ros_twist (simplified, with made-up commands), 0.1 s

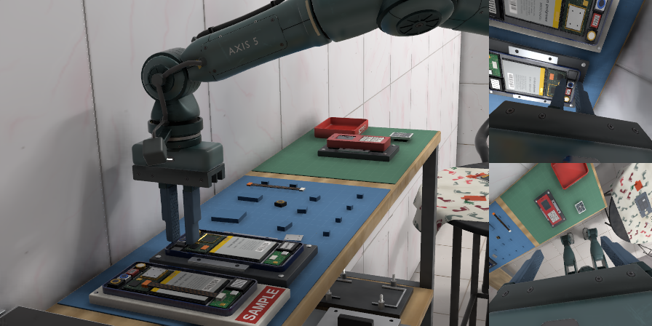R 415 30 282, 0 0 -100, 0 -100 0, 110. L 401 645 33, 0 1 -100, 96 28 0, 18. Camera -260 1240 382, 65 -71 -28, -75 -66 -4

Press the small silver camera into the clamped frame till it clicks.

right_twist: {linear: {x: 0.000, y: 0.000, z: 0.000}, angular: {x: 0.00, y: 0.00, z: 0.00}}
right_gripper: {position: 0.110}
left_twist: {linear: {x: 0.000, y: 0.000, z: 0.025}, angular: {x: 0.00, y: 0.00, z: 0.00}}
left_gripper: {position: 0.018}
